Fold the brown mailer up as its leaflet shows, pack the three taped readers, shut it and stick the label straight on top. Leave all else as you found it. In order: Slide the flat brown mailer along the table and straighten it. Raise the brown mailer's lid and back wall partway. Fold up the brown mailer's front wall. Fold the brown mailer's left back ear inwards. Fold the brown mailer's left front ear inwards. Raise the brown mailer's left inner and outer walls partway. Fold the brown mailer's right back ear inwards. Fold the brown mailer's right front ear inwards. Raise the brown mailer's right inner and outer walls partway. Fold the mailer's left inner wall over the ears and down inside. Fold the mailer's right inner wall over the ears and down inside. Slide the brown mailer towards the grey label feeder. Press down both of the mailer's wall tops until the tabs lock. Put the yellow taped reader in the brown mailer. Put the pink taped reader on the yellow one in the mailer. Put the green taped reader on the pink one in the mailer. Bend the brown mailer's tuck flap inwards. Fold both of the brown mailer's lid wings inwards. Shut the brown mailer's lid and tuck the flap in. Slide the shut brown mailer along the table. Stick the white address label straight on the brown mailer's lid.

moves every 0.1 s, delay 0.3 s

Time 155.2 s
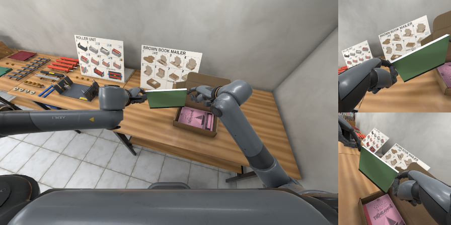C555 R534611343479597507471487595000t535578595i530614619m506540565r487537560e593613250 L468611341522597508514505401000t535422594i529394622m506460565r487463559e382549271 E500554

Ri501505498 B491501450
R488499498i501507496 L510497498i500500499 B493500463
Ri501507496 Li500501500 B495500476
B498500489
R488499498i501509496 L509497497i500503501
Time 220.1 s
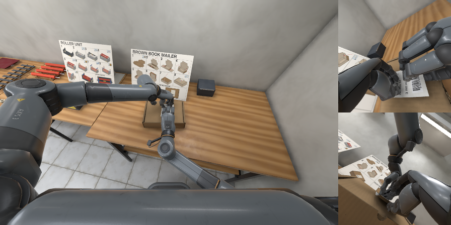C555 R498636345506558581502419558029t517522623i525567624m506567624r486568621e567623240 L496641363496600499410496457013t517468623i525438624m506438624r486437621e412560302 E500554

R500501496 Lt501501501
R500500495 Li501493503
R500499494t500501500 Lm500496502
R499499493 Lt501502501
R500501496 Lt500501500i501492502
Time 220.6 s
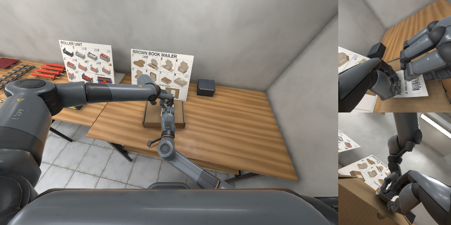C555 R498636344506558581502419558026t517525623i525567624m506567624r486568621e568623239 L496641363496600499410496457013t517467623i525438624m506438624r486437621e412560302 E500554

R501502498 Li501492501m500497501
R501502498
R500501497
R500501497
R500501497 Li501491502
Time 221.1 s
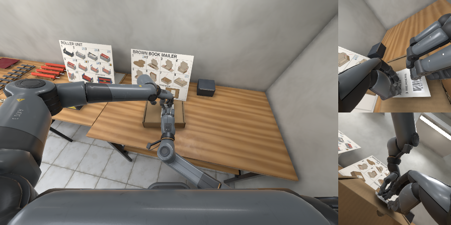C555 R498636341506558581502419558025t517526623i525567624m506567624r486568621e568623237 L496641363496600499410496457015t517469624i525438625m506437625r486437621e412560302 E500554

R500501495 Lm500497501
R500501494
R501501497
R501500500
hold
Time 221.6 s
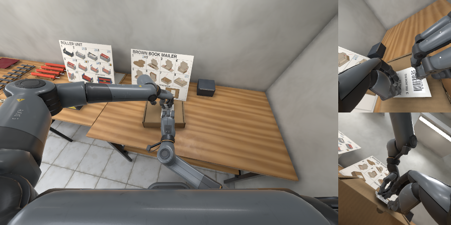C555 R498636338506558581502419558025t517526623i525567624m506567624r486568621e569623235 L496641363496600499410496457015t517469624i525438625m506437625r486437621e412560302 E500554

R500501502
R502500502 L498508499i501491501
R511492500 L498499499
R522485497499499500500 L499490497
R532482498498497500500 L500485484i500498501
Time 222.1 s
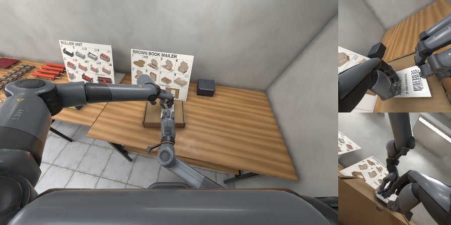C555 R498636337506558581502419558025t517526623i525567624m506567624r486568621e569623234 L496641363496600499410496457015t517469624i525438625m506437625r486437621e412560302 E500554

R537482499498495500500 L500487471500500500500i499506499m500502499
R538483500499495500500 L499499476i499508499
R537484501499496500500 L499511491
R532488503498497500500 L500517500m500501500
R526491503498497500500 L501516501m500501500
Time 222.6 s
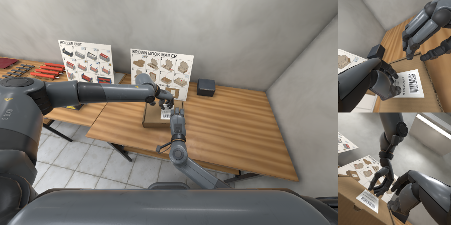C555 R511629336503560580499420560025t517526623i525567624m506567624r486568621e581620228 L495637356495600498410495457019t517469624i525431626m506435625r486437621e407557299 E500554

R518492501 L501508500e502501501
R511495499500499500500 L498503499
R505498501 L498494500
L498486497
L499484484
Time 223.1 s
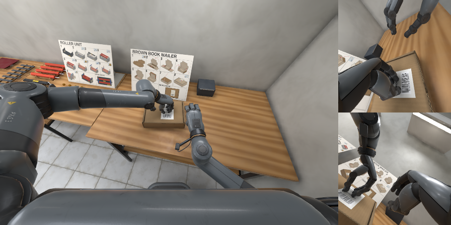C555 R526622337498562578496422562025t517526623i525567624m506567624r486568621e595612224 L496642354496600498410495457014t517469624i525439624m506438624r486437621e407559299 E500554

L500490469
L500501476
L500512492
L500517500
L500515501
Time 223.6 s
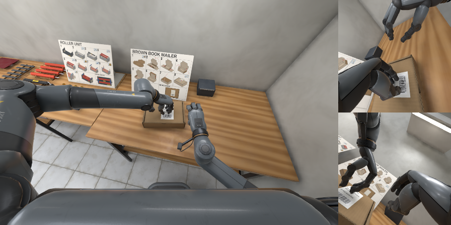C555 R528622337497562578495422562025t517526623i525567624m506567624r486568621e596612224 L495636346495600498410495457015t517469624i525437625m506438625r486437621e403557296 E500554

L500508500
L499502499
L499496499
L498488500m500499500
R500500500 L490476502e491480496
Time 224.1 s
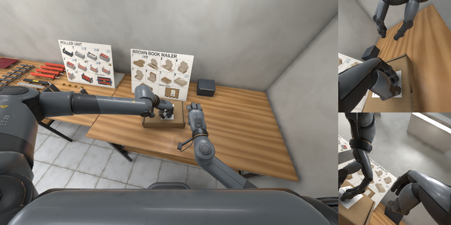C555 R528622337497562578495422562025t517526623i525567624m506567624r486568621e596612224 L495642345496600498410495457014t517469624i525439624m506438624r486437621e403560296 E500554

L483470501e486473492
L487479500
hold
hold
L501500501
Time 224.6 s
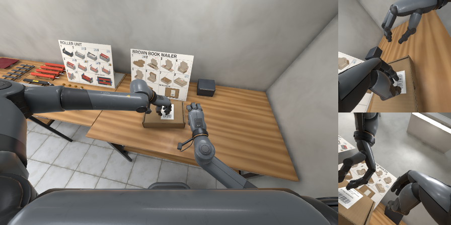C555 R527622337497562578495422562025t517526623i525567624m506567624r486568621e596612223 L491633345495600498410495457015t517469624i525437625m506437624r486437621e399553293 E500554

hold
hold
R500500499
hold
hold
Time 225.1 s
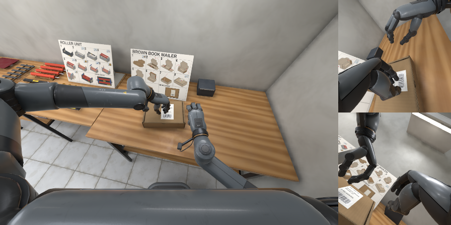C555 R528622337497562578495422562025t517526623i525567624m506567624r486568621e596612223 L490631344495600498410495457015t517469624i525437625m506437624r486437621e398551293 E500554

hold
hold
Rt500497500i500504500m500504500r500504500 L483492501t499503500i500497500m500498500r500498500
Rt500491500i501509500m500509500r499509500 L467485502t499508500i501492500m500492500r499492500
Rt500488500i501512500m500512500r499512500 L460482503t500514500i501487500m500487500r499490500
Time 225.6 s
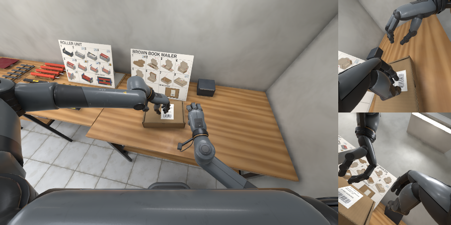C555 R528622336497562578495422562025t517526623i525567624m506567624r486568621e596612223 L490631345495600498410495457015t517469624i525437625m506437624r486437621e398551293 E500554

L460484503t500515500i501485500m500485500r499489500
L460484503i501490500r499489500
L461484503
L461484503
L461485503
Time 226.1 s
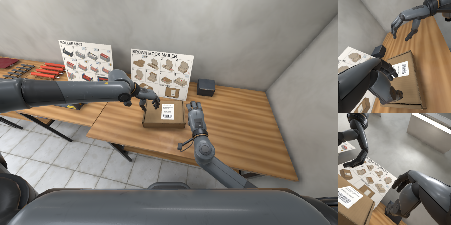C555 R528622337497562578495422562048t517515623i526579624m506579624r484580621e597611224 L473623346496600498410495457043t517483624i526423625m506423625r485426621e390544284 E500554

L466488503e493488485
L474490502
L483493502
L489496501
L494498500
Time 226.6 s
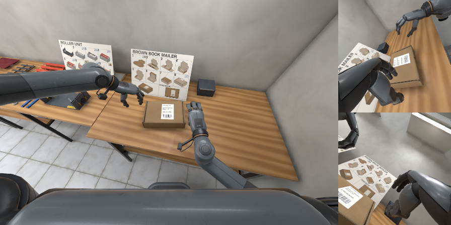C555 R528622337497562578495422562050t517514623i527580624m506580624r484580621e597612224 L453616347496600498410496457050t517486624i527420625m506420624r484420621e383538273 E500554

L498499500
hold
hold
hold
hold
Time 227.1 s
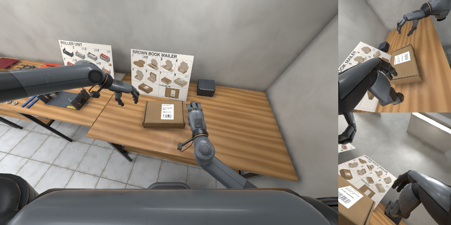C555 R528622337497562578495422562050t517514623i527580624m506580624r484580621e597612224 L448614347496600498410495457050t517486624i527420625m506420624r484420621e382536270 E500554

hold
L501500500
hold
hold
hold
L500500500
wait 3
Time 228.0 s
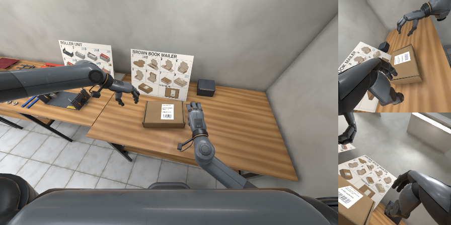C555 R528622337497562578495422562050t517514623i527580624m506580624r484580621e597612224 L449614347496600498410495457050t517486624i527420625m506420624r484420621e382537270 E500554

hold
hold
hold
hold
hold
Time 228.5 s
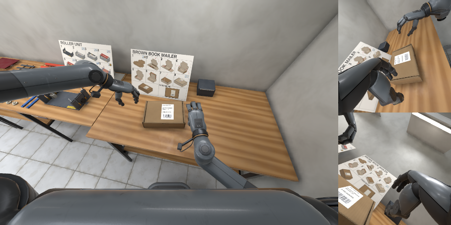C555 R528622337497562578495422562050t517514623i527580624m506580624r484580621e597612224 L449614347496600498410495457050t517486624i527420625m506420624r484420621e382537270 E500554

done
